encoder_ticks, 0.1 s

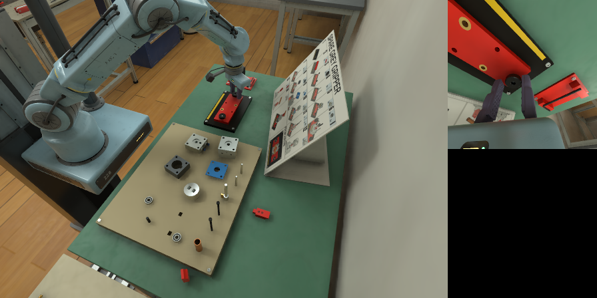R joints -29 49 31 91 -47 57 1, 439 425 19, 0 0 -100, -84 55 0, 32. Torso joints 522. Base. Camera 712 -303 602, -26 58 -77, 92 38 -2
1717,2609,2402,3080,1517,2695,2054,32,522,0,0,2048

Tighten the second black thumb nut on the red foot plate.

1753,2617,2453,3097,1464,2704,1804,32,522,0,0,2048
